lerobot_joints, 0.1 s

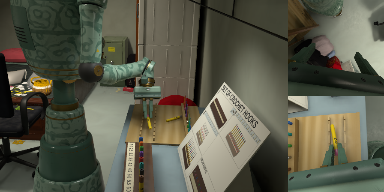R joints -14 11 -5 107 38 -138 -3, 205 -355 68, -26 -42 -87, -86 52 0, 11. L joints -6 3 -8 109 46 -125 53, 300 211 83, 0 0 -100, 0 100 0, 110. Torso joints 501. Base. Camera -597 -1326 566, 59 74 -31, 78 -62 2
{"right_j1.pos": -14.5, "right_j2.pos": 11.5, "right_j3.pos": -4.7, "right_j4.pos": 106.8, "right_j5.pos": 38.2, "right_j6.pos": -137.9, "right_j7.pos": -2.6, "right_grip.pos": 10, "left_j1.pos": -6.5, "left_j2.pos": 3.3, "left_j3.pos": -8.3, "left_j4.pos": 108.6, "left_j5.pos": 45.7, "left_j6.pos": -124.7, "left_j7.pos": 52.8, "left_grip.pos": 100, "t1.pos": 501.0, "forward.pos": 0.0, "left.pos": 0.0, "turn_left.pos": 0.0}

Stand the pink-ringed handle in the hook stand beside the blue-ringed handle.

{"right_j1.pos": -30.6, "right_j2.pos": 27.2, "right_j3.pos": 4.5, "right_j4.pos": 119.9, "right_j5.pos": 53.4, "right_j6.pos": -113.9, "right_j7.pos": -20.1, "right_grip.pos": 0, "left_j1.pos": -6.4, "left_j2.pos": 3.3, "left_j3.pos": -8.3, "left_j4.pos": 108.5, "left_j5.pos": 45.8, "left_j6.pos": -124.6, "left_j7.pos": 52.7, "left_grip.pos": 100, "t1.pos": 501.0, "forward.pos": 0.0, "left.pos": 0.1, "turn_left.pos": 0.0}
